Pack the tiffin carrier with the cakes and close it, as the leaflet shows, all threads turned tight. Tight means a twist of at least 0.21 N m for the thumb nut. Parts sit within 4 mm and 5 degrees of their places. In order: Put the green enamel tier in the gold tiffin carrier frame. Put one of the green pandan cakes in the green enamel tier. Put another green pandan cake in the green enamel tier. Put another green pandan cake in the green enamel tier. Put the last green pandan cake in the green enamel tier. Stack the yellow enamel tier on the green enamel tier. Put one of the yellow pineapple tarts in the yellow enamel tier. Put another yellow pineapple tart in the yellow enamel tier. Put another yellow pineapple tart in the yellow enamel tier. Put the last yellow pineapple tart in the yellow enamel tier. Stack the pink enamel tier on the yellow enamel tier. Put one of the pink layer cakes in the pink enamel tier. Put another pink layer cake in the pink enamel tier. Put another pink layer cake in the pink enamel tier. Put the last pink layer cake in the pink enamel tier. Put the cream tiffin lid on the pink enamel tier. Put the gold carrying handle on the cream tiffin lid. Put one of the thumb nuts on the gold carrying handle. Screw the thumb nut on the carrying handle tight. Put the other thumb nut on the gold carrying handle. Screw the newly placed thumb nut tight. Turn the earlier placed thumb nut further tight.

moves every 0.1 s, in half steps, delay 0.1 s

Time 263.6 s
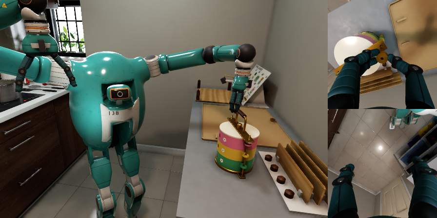C519 R411536405500600501582500557126t500425646i512574647m488574647e343510407 L580571456500600500555500584017t500519645i512486646m488483646e562523527

L483510509
L486512508
L492510502
L497506501
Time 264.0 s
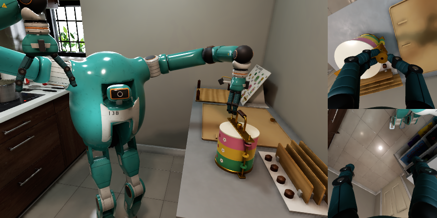C519 R411536405500600501582500557126t500425646i512574647m488574647e343510407 L578573457500600500555500584017t500519645i512486646m488483646e562523530

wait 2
L500500500
hold
L498504499
L497508501
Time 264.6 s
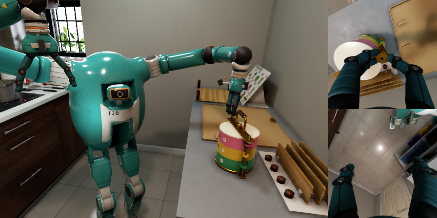C519 R410536405500600501582500557126t500425646i512574647m488574647e343510407 L577574458500600500555500584017t500519645i512486646m488483646e562524530

L497510501
L500510500
hold
hold
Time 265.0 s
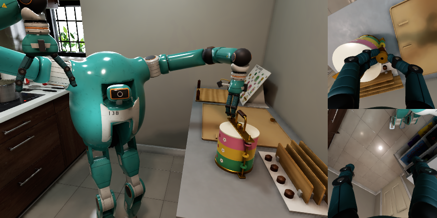C519 R411536405500600501582500557126t500425646i512574647m488574647e343510407 L577576457500600500555500584017t500519645i512486646m488483646e563524530

Li500510496m500514494
hold
hold
L500504500
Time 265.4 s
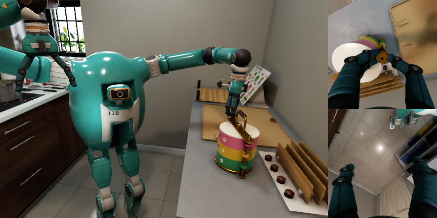C519 R411536405500600501582500557126t500425646i512574647m488574647e343510407 L577576457500600500555500584017t500519645i512486646m488483646e563524530

L500506500
L499508502
L500508500
hold
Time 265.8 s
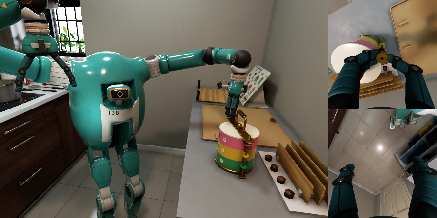C519 R411536405500600501582500557126t500425646i512574647m488574647e343510407 L577577458500600500555500584017t500519645i512486646m488483646e563525530

hold
hold
L500504500500540500500e499496502
L500504500500582500500
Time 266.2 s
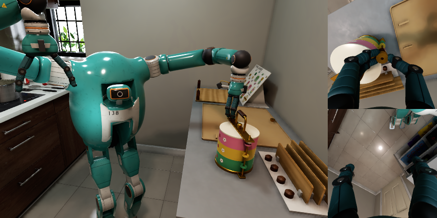C519 R410536405500600501582500557126t500425646i512574647m488574647e343510407 L577577458500600500558500581017t500519645i512486646m488483646e563525530

L500502500500596500500
L500502500500596500500
L500502500500598500500
L498502499500598500500
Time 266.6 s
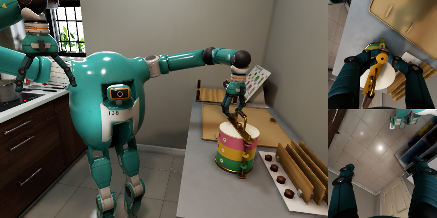C519 R411537405500600501582500557126t500425646i512574647m488574647e343510407 L577577458500600500597500524017t500519645i512486646m488483646e563525530

L498502499500598500500
L498502499500600500500
L498502499500600500500
L497502498500598500500e500498504
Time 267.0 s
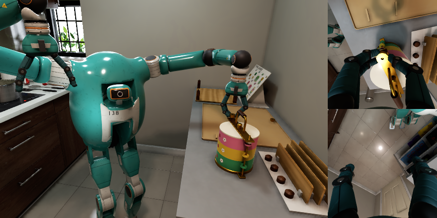C519 R411536405500600501582500557126t500425646i512574647m488574647e343510407 L578577458500600500588500453017t500519645i512486646m488483646e563527530

L496502500500598500500
L496502500499592502500
L496502500499558502500i500509497m500512496
L496502500500522500500
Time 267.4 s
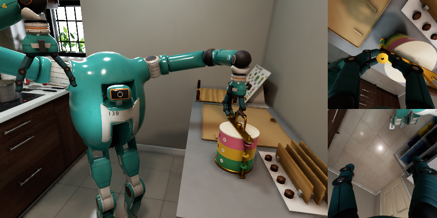C519 R411536405500600501582500557126t500425646i512574647m488574647e343510406 L578577457500600500540500408017t500519645i512487646m488484645e563527530

hold
hold
L496502500500496500500t500488496i500507498m500509497
L496502500500490500500t500496499i500502499m500503499
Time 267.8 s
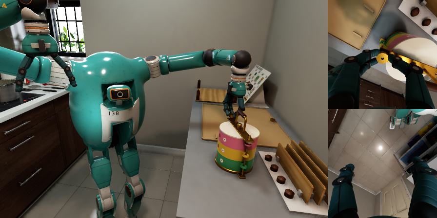C519 R411536405500600501582500557126t500425646i512574647m488574647e343510406 L578577457500600500536499407017t500519645i512487646m488483646e563527530

L496502500501480503500t500501500i500499500m500499500
L496502500501464503500t500502500i500498500m500498500
L498502499500436500500t500503500i500496500m500497500
L498502499500408500500t500503500i500496500m500496500
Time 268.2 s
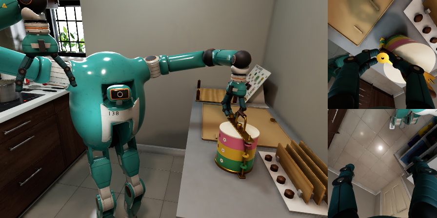C519 R411536405500600501582500557126t500425646i512574647m488574647e343510406 L577578457500600500556500417022t500522646i512485646m488482646e563527530

L498500499500396500500m500497500
L500500500502394501500
L502500501502394501500i500497500e497490501
L500500500500394500500i500496500m500499500
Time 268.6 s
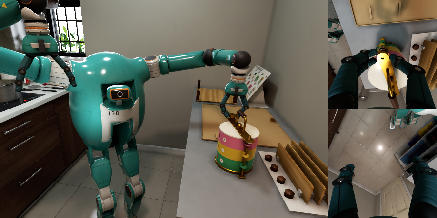C519 R410536405500600501582500557126t500425646i512574647m488574647e343510406 L577578457500600500598500480027t500524646i512481646m488479646e563527530

L500498500500394500500m500498501
L500502500500392500500
L500500500500392500500i500498501
L500500500500402500500
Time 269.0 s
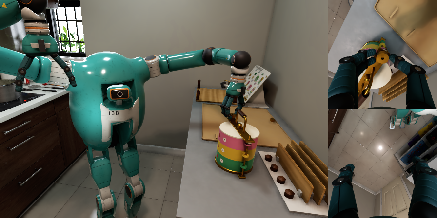C519 R411536405500600501582500557126t500425646i512574647m488574647e343510406 L577578457500600500582500557030t500525646i512478646m488477647e563525530

L500500500500438500500
hold
hold
hold
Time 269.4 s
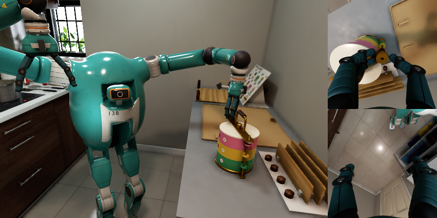C519 R411536405500600501582500557126t500425646i512574647m488574647e343510406 L577578457500600500555500583031t500525646i512476647m488477647e563525530

Lt500495500i500506500m500505500
hold
Lt500495500i500506500m500505500
Lt500496499i500503499m500502499
L500500500t500489495i500508496m500507497
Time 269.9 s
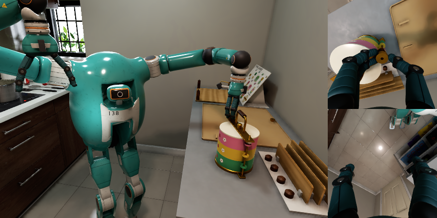C519 R411536405500600501582500557126t500425646i512574647m488574647e343510406 L577578458500600500555500583022t500521646i512482647m488481647e563525530

Lt500488495m500507497
L500500500500522500500t500488495i500508497m500508497
L499498497500560500500t500483493i500511496m500512496
L499498497500586500500t500480490i500514494m500515494
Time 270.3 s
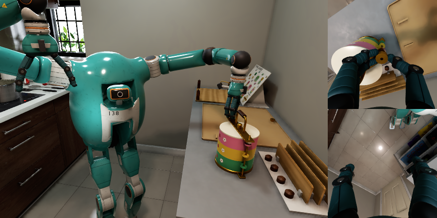C519 R411536405500600501582500557126t500425646i512574647m488574647e343510406 L577578458500600500566500575019t500519645i512483646m488483646e563525530

L498498499500596500500t500478490i500515494m500516494e500498500
L498498499500598500500i500515494
L498498499500598500500t500477489i500516494m500518493
L497498498500598500500
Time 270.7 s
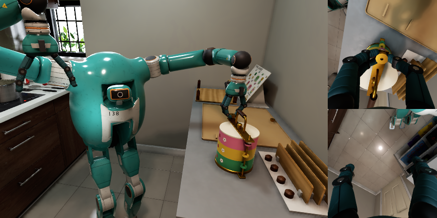C519 R411536405500600501582500557126t500425646i512574647m488574647e343510406 L578578458500600500599500514017t500519644i512485645m488483645e563525530

L497498498500598500500m500517493
L497498498500596500500
L497498498500596500500t500478490i500514495m500516494
L496498500500598500500
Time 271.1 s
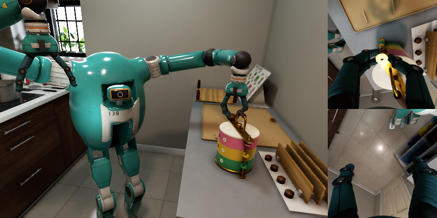C519 R411536405500600501582500557126t500425646i512574647m488574647e343510406 L578578457500600500583500444017t500519644i512485645m488483645e563527530

L496498500500598500500e499498502
L496498500500576500500t500479491i500513495m500515494
L497498501499536502500
hold
